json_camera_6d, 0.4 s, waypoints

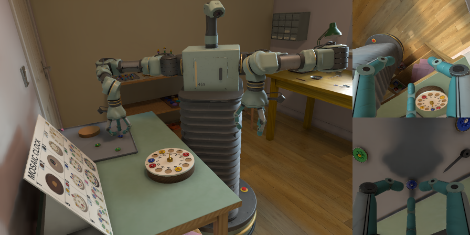R -283 78 1249, 7 92 39, 72 -31 62, 35, tips 0 -26 133, 22 13 133, -22 12 133. L 293 35 950, 6 92 39, 24 37 -90, 80, tips 0 48 147, 42 -24 147, -41 -24 146. Base. Camera 1368, -6 -92 -39
{"right": {"position": [-0.283, 0.078, 1.249], "rotation": [-0.689, -0.242, 0.684, 0.722, -0.314, 0.616], "gripper": 0.035, "thumb": [0.000, -0.026, 0.133], "index": [0.022, 0.013, 0.133], "middle": [-0.022, 0.012, 0.133]}, "left": {"position": [0.293, 0.035, 0.950], "rotation": [0.969, -0.148, 0.196, 0.238, 0.368, -0.899], "gripper": 0.080, "thumb": [0.000, 0.048, 0.147], "index": [0.042, -0.024, 0.147], "middle": [-0.041, -0.024, 0.146]}, "base": [0.000, 0.000, 0.000]}

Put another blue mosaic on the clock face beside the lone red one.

{"right": {"position": [-0.280, 0.102, 1.260], "rotation": [-0.748, -0.213, 0.628, 0.660, -0.335, 0.673], "gripper": 0.035, "thumb": [0.000, -0.026, 0.133], "index": [0.022, 0.013, 0.133], "middle": [-0.022, 0.012, 0.133]}, "left": {"position": [0.292, 0.035, 0.950], "rotation": [0.969, -0.148, 0.196, 0.238, 0.368, -0.899], "gripper": 0.080, "thumb": [0.000, 0.048, 0.146], "index": [0.041, -0.024, 0.147], "middle": [-0.041, -0.023, 0.146]}, "base": [0.000, 0.000, 0.000]}
